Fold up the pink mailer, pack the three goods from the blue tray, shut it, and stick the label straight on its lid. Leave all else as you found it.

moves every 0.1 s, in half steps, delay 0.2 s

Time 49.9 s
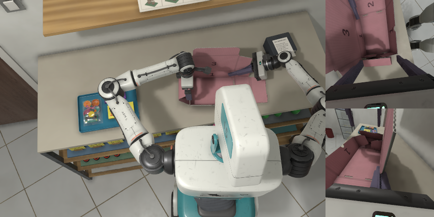C567 R560838436412548502501498600002e643788365 L511816411507599514499514401126e435757378

L457506478495492485500
L416516458491482472500
L415532455494476466500
L445550465496472467500
L482576478498464469500
L508590487499460471500
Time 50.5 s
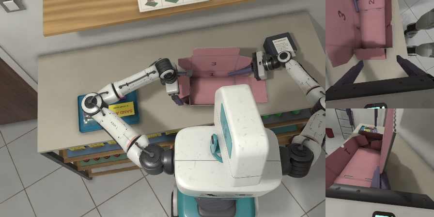C567 R560838436413548502501498600002e643788366 L497819405522597512512509401126e417762361

L539566487501458482500
L561528491501458494500e520520532
L555506523502470500500e536514556
L534500555504484501500e537510552
L521498563502498500500e529502540
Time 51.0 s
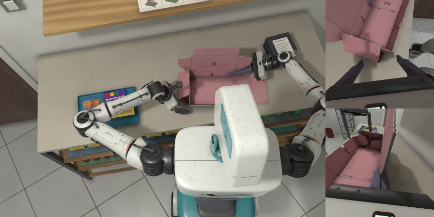C567 R560838436412548502501498600002e643788366 L502836400535591523548504413126e411771352

L521498553500508500500
L526498533497516504500
L534498517495522505500
L537502509491524506500
L535506507486522508500
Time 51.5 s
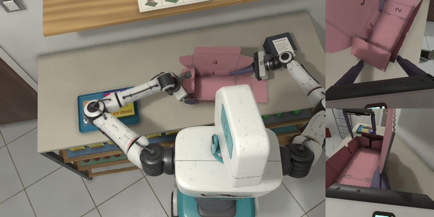C567 R562838437413548506505497600002e644788365 L509834412532591526551507414126e419771363

L524512504
L510516502
L502504500496504499500
hold
hold
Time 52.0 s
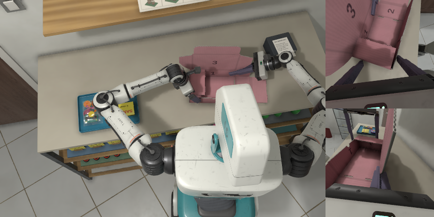C567 R561838437412548504503498600002e644788365 L515834414530594517539504408127e427770370

L501494484493502495500
L501488472484500487500
L502476480470498478500
L501468496458496474473
L499476516466492477500
